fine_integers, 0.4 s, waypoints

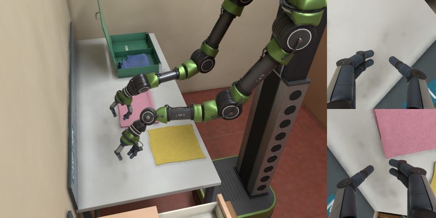R 698 -152 889, 24 0 -97, -94 24 -23, 34, tips 0 -26 146, 12 25 147, -12 25 147. L 711 135 889, 24 0 -97, 91 35 22, 34, tips 0 26 146, 12 -25 147, -12 -25 147. Base. Camera 769 1068 1953, -19 -74 -65, -97 24 1
69753,-15212,88936,-18170,23161,-2225,3403,0,-2622,14589,1151,2485,14694,-1151,2498,14684,71064,13539,88891,16766,24067,2004,3372,0,2577,14559,1151,-2514,14690,-1152,-2495,14668,0,0,0

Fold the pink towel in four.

68302,-15580,89956,-16172,24949,-1763,3547,0,-2722,14589,1152,2638,14697,-1151,2651,14687,67892,14957,91067,17506,24099,1855,3387,0,2677,14559,1152,-2526,14684,-1151,-2507,14662,5,-18,-4
